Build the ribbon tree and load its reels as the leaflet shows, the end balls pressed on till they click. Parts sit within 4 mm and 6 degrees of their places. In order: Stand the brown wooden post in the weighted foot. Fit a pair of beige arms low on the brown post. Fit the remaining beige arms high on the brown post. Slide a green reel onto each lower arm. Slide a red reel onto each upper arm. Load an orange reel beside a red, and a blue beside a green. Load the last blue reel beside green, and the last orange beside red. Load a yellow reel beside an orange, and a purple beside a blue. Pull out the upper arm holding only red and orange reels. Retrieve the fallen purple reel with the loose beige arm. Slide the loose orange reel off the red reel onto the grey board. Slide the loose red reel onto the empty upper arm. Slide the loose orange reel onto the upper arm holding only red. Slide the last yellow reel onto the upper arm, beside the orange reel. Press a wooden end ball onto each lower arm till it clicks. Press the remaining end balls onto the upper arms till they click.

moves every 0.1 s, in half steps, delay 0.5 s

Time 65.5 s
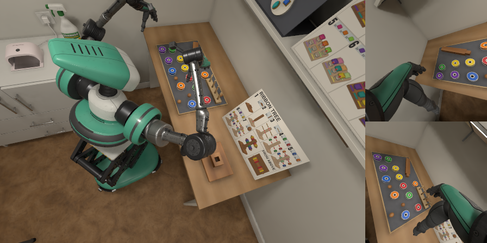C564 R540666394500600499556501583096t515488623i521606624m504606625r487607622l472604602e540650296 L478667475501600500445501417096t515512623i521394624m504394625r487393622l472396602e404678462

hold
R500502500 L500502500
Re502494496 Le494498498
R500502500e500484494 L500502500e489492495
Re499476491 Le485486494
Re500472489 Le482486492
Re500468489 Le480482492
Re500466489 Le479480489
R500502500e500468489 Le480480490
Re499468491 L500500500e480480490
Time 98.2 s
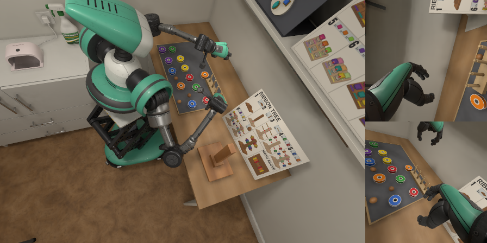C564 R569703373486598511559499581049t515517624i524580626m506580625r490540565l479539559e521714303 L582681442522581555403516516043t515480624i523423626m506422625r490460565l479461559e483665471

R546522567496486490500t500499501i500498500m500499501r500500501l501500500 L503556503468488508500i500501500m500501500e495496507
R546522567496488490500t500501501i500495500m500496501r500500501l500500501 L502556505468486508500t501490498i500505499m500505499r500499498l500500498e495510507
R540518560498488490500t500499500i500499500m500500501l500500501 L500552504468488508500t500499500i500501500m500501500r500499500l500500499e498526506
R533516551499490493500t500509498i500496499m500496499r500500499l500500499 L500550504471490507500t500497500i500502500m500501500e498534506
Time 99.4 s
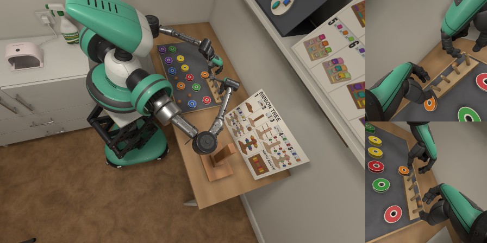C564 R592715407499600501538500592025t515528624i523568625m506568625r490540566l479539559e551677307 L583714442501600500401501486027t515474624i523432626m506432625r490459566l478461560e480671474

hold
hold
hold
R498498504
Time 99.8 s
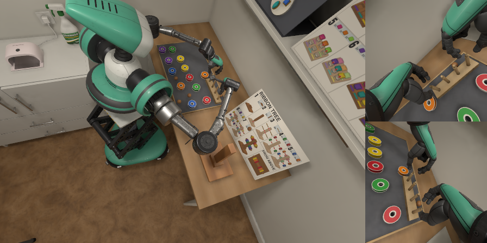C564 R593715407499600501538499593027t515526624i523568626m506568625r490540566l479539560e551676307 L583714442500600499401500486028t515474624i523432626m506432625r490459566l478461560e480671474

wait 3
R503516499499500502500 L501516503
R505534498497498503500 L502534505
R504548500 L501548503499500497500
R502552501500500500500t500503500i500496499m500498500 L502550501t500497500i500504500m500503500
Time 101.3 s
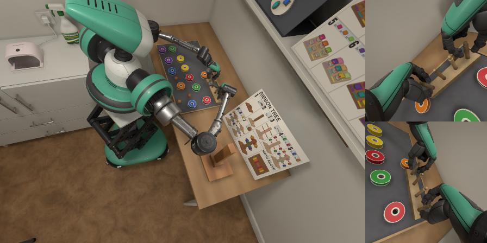C564 R593729407498600500537501593018t515530624i523562625m506564625r490540566l479539560e551681308 L583728443501600499401501486017t515470624i523438626m506437625r490459566l478461560e480678474

Rt500501500m501500500 Lt500496499i500501499m500502499
Rt500504498i500499499m500498499r500500499l500500499 Lt501491497i499502498m500503497r500500498l501500498
Rt500508497i499498499m500496498r500500497l500500497 Lt501486496i499503498m500504497r500500497
R500498500t500509497i499498499m500495498l501500497 L500498500t501488496m500505497r500500497l501499497
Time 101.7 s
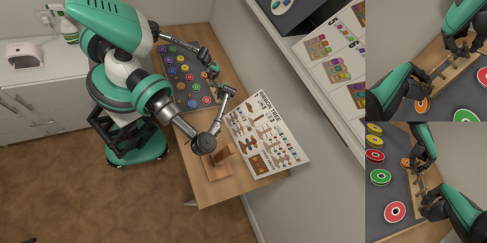C564 R593730407498600500537501593008t515535624i524556625m506559625r490540566l479539560e551681308 L583728443501600499401501486006t515466625i524446626m506443626r490459566l478461560e480678474

R500484500t500506498r500500497 L500484500i499505499m500507497r500500497
R498468499t500506498m500494498r500500497l501501497 L499470502r500500497l501500498e500480504
R496456500501500503500r500500497 L495462502498500499500t500491497r500500497l500500498
R491450501502502505500r500500497l500500498e501490498 L488460504496498498500
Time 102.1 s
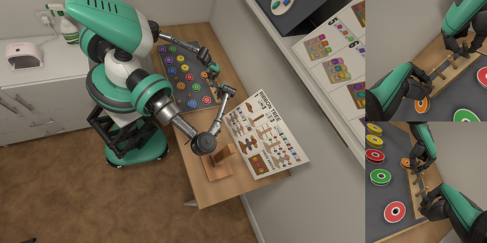C564 R593730407498600500537501593004t516537624i524552625m506559626r490540566l478539559e551681308 L583728443501600499401501486004t515464624i523448625m506443625r490459565l479461559e480678474

R476446501507506514500r500500497l500500498e493510495 L469468513487496495500t500490497r500500497l500500498
R459444500512508524500e489530495 L450478520479492493500t500494498i499502499m499506497l500499498
R451440499516510528500e486538496 L437484526473490491500t500493498r500499497l500499498
R447438497516510530500t499508498i500498499m499494497r500501498l500501498e486540496 L430486527470488490500t500491497m499507497l500499498
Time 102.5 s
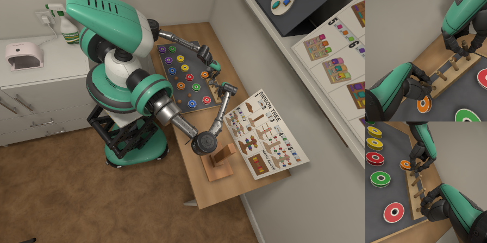C564 R593725407498600500537501593003t516538624i523552625m507558626r490540562l479540556e551679308 L583724443501600499401501486002t516463624i524449625m507443626r490459561l479460556e480676474

R444436498515510532500t500509497m499493496e487536499 L428488528469488491500t501490497i499503499
R444434500517510533500t500510497i500497499e488532502 L428486526469488491500r499499499l500499499
R439430501517510531500r500501499l500501499 L428486526469488491500t501490497
R433428500516510530500i499498499m500493497 L428490526467488491500i499504498r500499499
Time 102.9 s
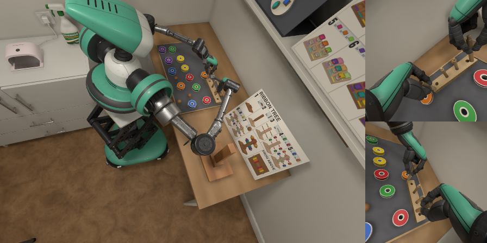C564 R588715407488599506541500591003t516538624i523552625m507558626r490540559l479540553e550681307 L577718445505599491402503482003t515463624i523449625m507443626r490459559l479460553e473675483

R430422501514510530500t499509497r499502499 L430488527467488491500r500499499
R430420501514508528500 L430488527469488491500
R430420501512506524500 L428488526469490491500
R428422500510506522500 L429488525469490491500
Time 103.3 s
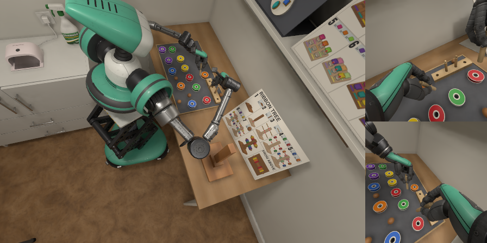C564 R574699408465591521549499587001t516538624i524551624m506558625r490541557l478541551e547690307 L560715451516593468404507471002t515463624i523448625m506443626r490458556l478458551e455680497

R432424502509506519500 L433488526469488491500
R438432502508504516500 L438490524473490491500
R454450502506502511500 L452494517479492493500
R471468501505502509500 L470496509486496496500
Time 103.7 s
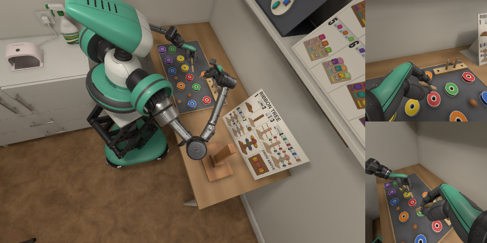C564 R559682408450580534556500583001t516539624i523551624m506558625r490543556l478542551e545694307 L546712456527582450408506461002t515463624i523449625m506443626r490457556l478458551e435686503

R487484499t498507498i500501500 L486498503492498499500t500492497i500502499
Rt498505498m500493497 Lt500494498i500501500m500506497
hold
Rt498506498
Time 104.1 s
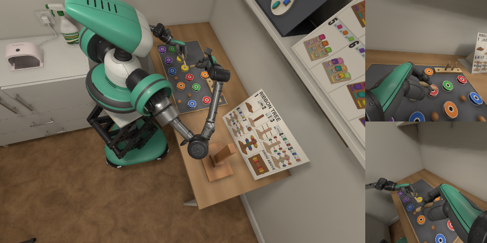C564 R544666409442571541559502581001t516539624i523551624m506558625r490543556l478542551e548691308 L532709461537568437412504453002t515463624i523449625m506443626r490457556l478458551e413688505

Lt500493498i499502499
hold
Lt500492498
Rt498507498
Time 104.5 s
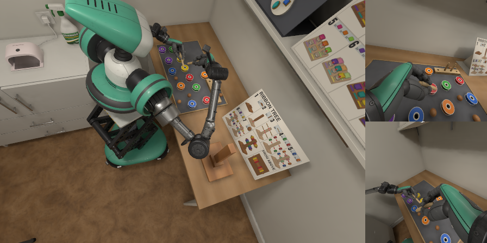C564 R542663409440568542560503580002t516538624i523552624m506558625r490543556l478542551e548690308 L529708461539564434413503451003t515463624i524448625m506443625r490457556l478458551e407687504

Rt498508498
B498495493
Rt498508497 Lt500491497m499507497 B494487479
Ri500499500m499492496 Li500503499 B489478465
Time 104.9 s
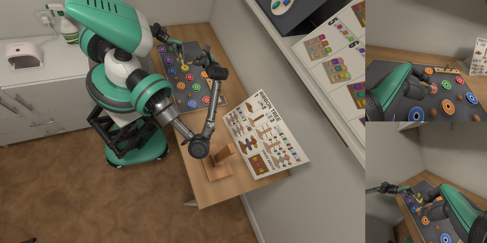C564 R542663409440568542559503580002t516538624i523552624m506558625r490543556l478542551e548690308 L529708461539564434413503451003t515464624i523448625m506443625r490457556l478458551e407687504

Rt498508497 B485470453
R502498490 B481464443
B479461435
Rt498509497 L498498499t499491497m500508496 B478459432
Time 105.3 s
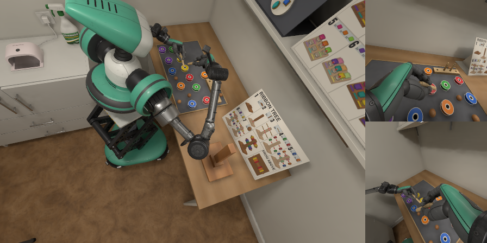C564 R542663407441568543561503579002t515538624i523552624m506558625r490543556l478542551e548690307 L531708459538564433412503453003t515463624i523448625m506443625r490457556l478458551e408687503

B478459433
B479461437
B482466444
B485472454
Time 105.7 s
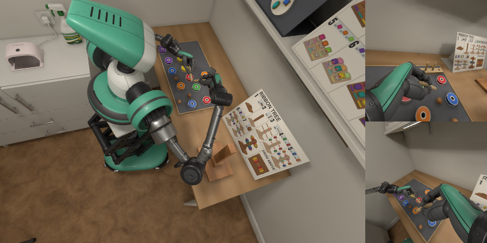C564 R549663376448568551572503569002t515538624i523552625m506558625r490543556l478542551e540690280 L545708430527564428406502467002t516463624i524449625m506443625r490457556l478458551e429687494

B490479467
B495488482
hold
hold
